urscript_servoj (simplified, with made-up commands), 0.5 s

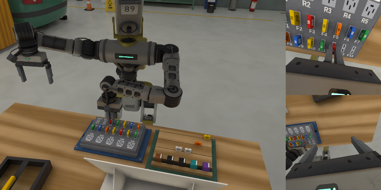R joints 128 62 -100 97 -69 111 -143, 399 -330 315, 0 0 -100, 0 -100 0, 110. L joints 76 8 -86 106 77 -96 91, 323 -45 65, 0 0 -100, -11 -99 0, 8. Torso joints 426. Base. Camera 1177 208 790, -83 -9 -55, -12 99 1
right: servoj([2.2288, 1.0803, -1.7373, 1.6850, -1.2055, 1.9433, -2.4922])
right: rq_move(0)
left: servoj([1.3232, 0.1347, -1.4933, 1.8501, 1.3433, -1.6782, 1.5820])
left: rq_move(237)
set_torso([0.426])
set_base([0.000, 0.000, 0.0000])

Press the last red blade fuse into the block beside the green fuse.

right: servoj([2.2278, 1.0787, -1.7376, 1.6809, -1.2060, 1.9437, -2.4947])
left: servoj([1.2993, 0.1368, -1.5163, 1.8410, 1.3134, -1.6566, 1.5749])
left: rq_move(255)
set_base([0.000, 0.000, 0.0003])
